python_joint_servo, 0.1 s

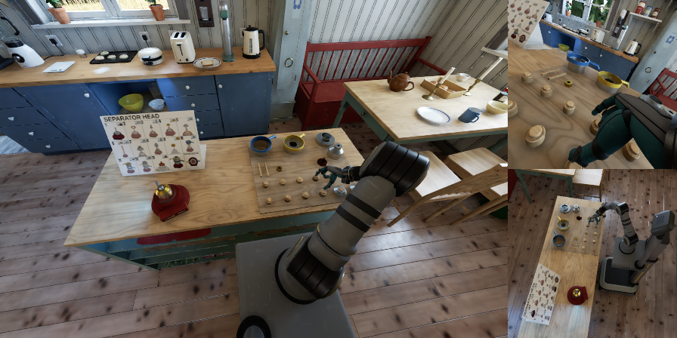R joints 52 39 -2 103 59 56 -94, 401 -224 78, -4 43 -90, 99 12 1, 44, tips 13 1 104, 13 78 105, 5 36 62. Torso joints 560. Base. Head -8 52. Camera 14 147 725, 61 -9 -79, -15 -99 0
arm.servo_j([0.899, 0.678, -0.035, 1.795, 1.033, 0.983, -1.643])
arm.gripper.move(0.044)
arm.move_thumb(0.013, 0.001, 0.104)
arm.move_index(0.013, 0.078, 0.105)
arm.move_middle(0.005, 0.036, 0.062)
torso.move(0.560)
base.move(0.000, 0.000, 0.000)
head.move(-0.148, 0.908)

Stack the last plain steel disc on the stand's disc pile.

arm.servo_j([0.986, 0.801, -0.088, 1.599, 1.002, 1.068, -1.614])
